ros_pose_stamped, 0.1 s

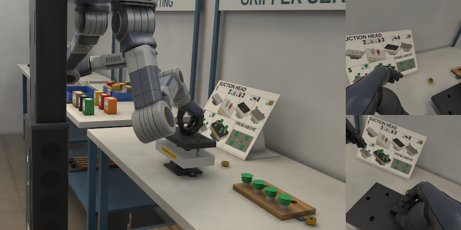R 357 -60 157, 1 34 -94, 100 4 2, 12, tips 15 32 124, 21 59 126, 4 59 125, -12 59 122, -28 54 109. L 420 163 215, -5 -60 -80, -100 9 0, 96, tips 15 12 123, 21 -106 124, 4 -106 125, -13 -107 122, -28 -104 102. Base. Camera -358 -1336 514, 45 87 -21, 89 -45 6
right_pose: {position: {x: 0.3569, y: -0.0600, z: 0.1574}, orientation: {x: -0.682, y: -0.711, z: -0.128, w: 0.116}}
right_gripper: {position: 0.0124}
right_thumb: {thumb_x: 0.0153, thumb_y: 0.0315, thumb_z: 0.1240}
right_index: {index_x: 0.0207, index_y: 0.0589, index_z: 0.1258}
right_middle: {middle_x: 0.0041, middle_y: 0.0590, middle_z: 0.1253}
right_ring: {ring_x: -0.0124, ring_y: 0.0586, ring_z: 0.1216}
right_little: {little_x: -0.0279, little_y: 0.0541, little_z: 0.1091}
left_pose: {position: {x: 0.4195, y: 0.1626, z: 0.2151}, orientation: {x: 0.640, y: -0.699, z: 0.216, w: 0.235}}
left_gripper: {position: 0.0960}
left_thumb: {thumb_x: 0.0150, thumb_y: 0.0120, thumb_z: 0.1231}
left_index: {index_x: 0.0211, index_y: -0.1057, index_z: 0.1242}
left_middle: {middle_x: 0.0040, middle_y: -0.1062, middle_z: 0.1253}
left_ring: {ring_x: -0.0125, ring_y: -0.1069, ring_z: 0.1215}
left_little: {little_x: -0.0281, little_y: -0.1044, little_z: 0.1022}
base: {forward: 0.0000, left: 0.0000, turn_left: 0.000}

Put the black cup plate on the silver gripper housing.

right_pose: {position: {x: 0.3566, y: -0.0603, z: 0.1561}, orientation: {x: -0.682, y: -0.711, z: -0.128, w: 0.116}}
right_gripper: {position: 0.0004}
right_thumb: {thumb_x: 0.0164, thumb_y: 0.0561, thumb_z: 0.1142}
right_index: {index_x: 0.0201, index_y: 0.0441, index_z: 0.1204}
right_middle: {middle_x: 0.0045, middle_y: 0.0526, middle_z: 0.1222}
right_ring: {ring_x: -0.0125, ring_y: 0.0556, ring_z: 0.1207}
right_little: {little_x: -0.0279, little_y: 0.0540, little_z: 0.1091}
left_pose: {position: {x: 0.4194, y: 0.1625, z: 0.2151}, orientation: {x: 0.640, y: -0.699, z: 0.216, w: 0.235}}
base: {forward: -0.0001, left: 0.0000, turn_left: 0.000}
